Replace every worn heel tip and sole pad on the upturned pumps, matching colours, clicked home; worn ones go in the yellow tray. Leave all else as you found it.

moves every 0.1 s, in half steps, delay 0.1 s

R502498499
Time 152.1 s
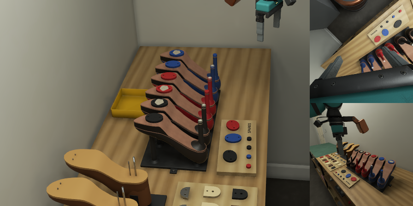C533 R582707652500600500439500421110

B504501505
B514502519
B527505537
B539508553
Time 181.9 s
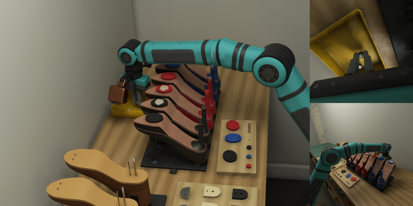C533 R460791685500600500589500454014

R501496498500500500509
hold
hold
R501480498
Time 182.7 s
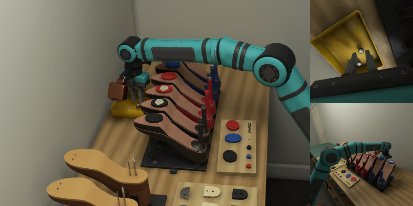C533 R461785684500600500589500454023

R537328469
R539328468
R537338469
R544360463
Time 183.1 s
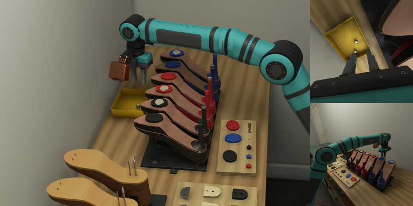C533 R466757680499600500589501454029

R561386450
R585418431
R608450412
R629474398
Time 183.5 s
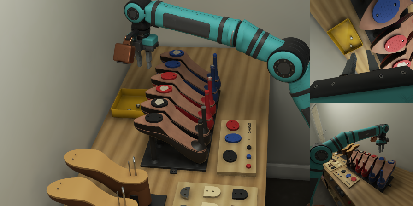C533 R473742674499600500589501454029

R639488389
R645494385
R646498383
R646498383
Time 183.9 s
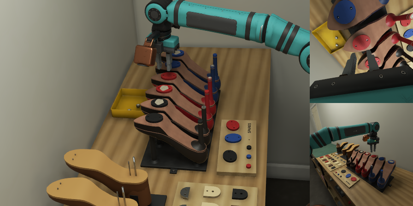C533 R493738658499600500589501454029

R646498383
R646498383
R648500382
R643502388
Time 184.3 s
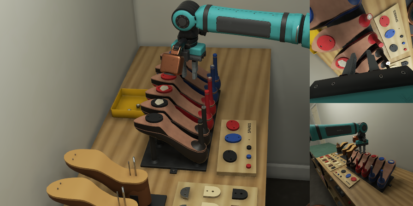C533 R515739640499600500589501454029

R635504394
R614516410
R592534427
R575564442
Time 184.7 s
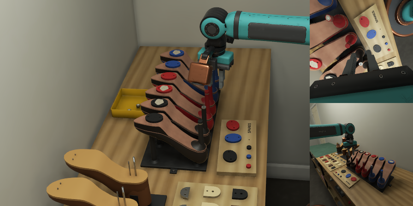C533 R536739623499600501589501454029

R568600446
R567630448
R568648446
R568652446
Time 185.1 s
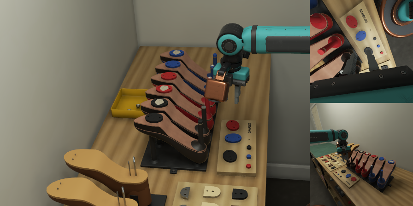C533 R547752614500600500589501454029

R567650448
R557634457
R541612468
R526580480
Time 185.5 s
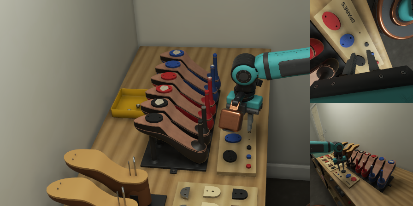C533 R557778606500600500589500454029

R514546490
R507520496
hold
hold
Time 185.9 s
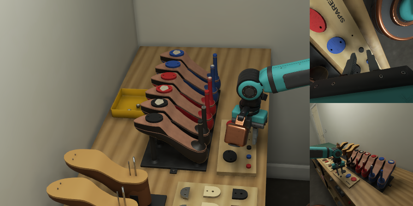C533 R559786604500600500589500454029

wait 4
R501498502
hold
hold
hold
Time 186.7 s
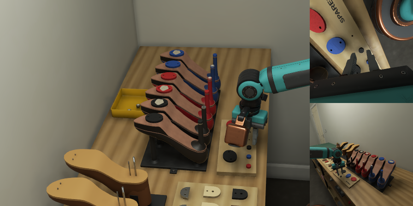C533 R559786604500600500589500454029

R502514501
R502528501
R502536501
R502534501
R502524499
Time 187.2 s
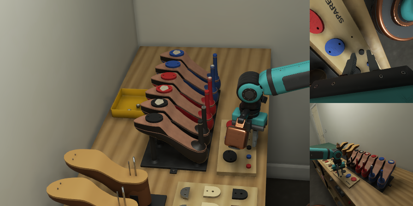C533 R559789604500600500589500454029

R502514499
hold
R502500499
R502498499500498500471
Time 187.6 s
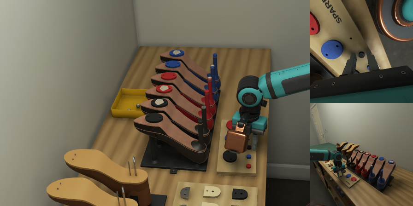C533 R559793604500600500589500454029

hold
R502498499
R502498499500500500500
hold
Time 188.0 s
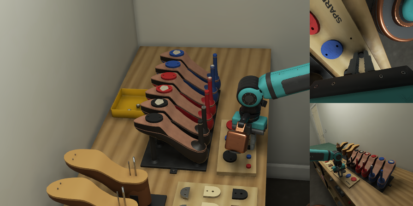C533 R559793604500600500589500455014

R502488499
R502478499
R502464499
R502458499
R502466499
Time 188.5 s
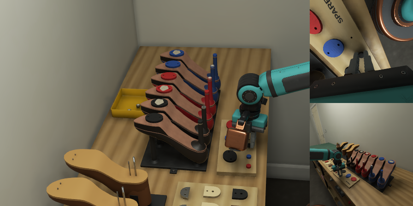C533 R559790604500600500589500455014

hold
hold
hold
hold
